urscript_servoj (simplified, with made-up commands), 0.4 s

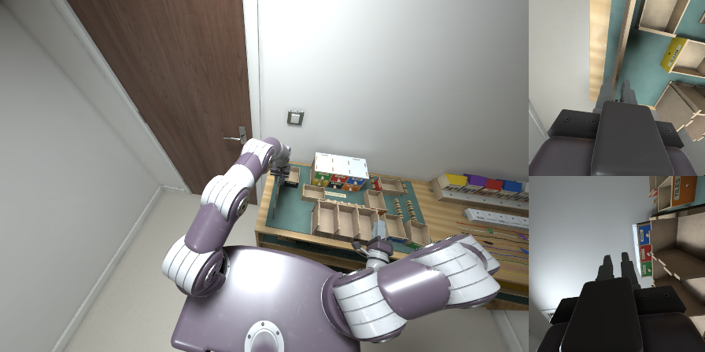R joints 60 63 46 97 -52 -107 70, 377 -402 248, 98 -20 0, 0 1 -100, 18. L joints -16 66 14 57 0 43 16, 560 46 181, 0 0 -100, 0 -100 0, 18. Torso joints 928. Base. Camera 15 12 965, 58 12 -81, 20 -98 0
right: servoj([1.0460, 1.1074, 0.7950, 1.6923, -0.9017, -1.8688, 1.2292])
right: rq_move(205)
left: servoj([-0.2773, 1.1548, 0.2372, 0.9990, -0.0016, 0.7478, 0.2810])
left: rq_move(205)
set_torso([0.928])
set_base([0.000, 0.000, 0.0000])

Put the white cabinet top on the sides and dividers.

right: servoj([1.0467, 1.1077, 0.7951, 1.6919, -0.9026, -1.8690, 1.2289])
left: servoj([-0.2770, 1.2464, 0.2339, 0.9371, -0.0016, 0.7194, 0.2809])
set_base([0.000, 0.000, -0.0001])
